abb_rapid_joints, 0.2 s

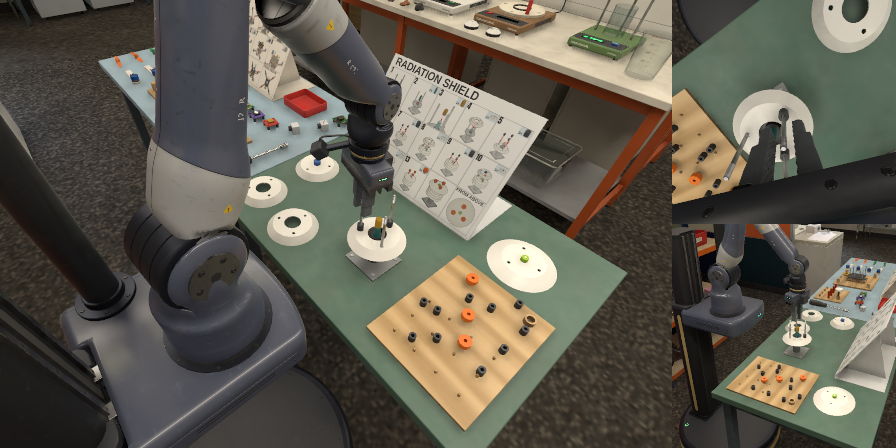R joints -6 25 112 0 43 21, 392 34 151, -1 0 -100, 26 97 0, 21. Torso joints 584. Base. Camera 11 -330 644, 45 52 -72, 77 -64 2
MoveAbsJ [-5.7,25.1,112.0,0.0,43.3,20.7], vmax, fine, tool0;
g_MoveTo 20.8;
Set_torso [583.8];
Set_base [0.0,0.0,0.0];

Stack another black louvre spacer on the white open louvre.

MoveAbsJ [-3.3,18.8,110.2,-0.1,51.3,17.4], vmax, fine, tool0;
g_MoveTo 23.8;
Set_base [0.0,-0.1,0.0];
